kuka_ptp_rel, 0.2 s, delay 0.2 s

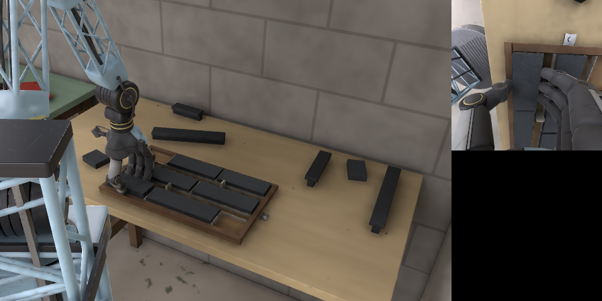R joints -6 19 -24 143 22 18 -10, 439 -115 46, 4 -2 -100, 88 -47 4, 49, tips 0 -38 176, 30 35 178, 0 34 178, -30 34 178. Torso joints 438. Base. Camera -620 -352 836, 84 -3 -54, -2 -100 2

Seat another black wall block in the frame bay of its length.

PTP_REL {A1 -0.13, A2 -0.07, A3 -0.02, A4 0.14, A5 0.00, A6 -0.09, A7 0.09}
GRIP(50.7)
SET_thumb({thumb_x 0.0, thumb_y -7.0, thumb_z 1.5})
SET_index({index_x 0.0, index_y 5.6, index_z 1.0})
SET_middle({middle_x 0.0, middle_y 5.6, middle_z 1.0})
SET_ring({ring_x 0.0, ring_y 5.2, ring_z 0.6})
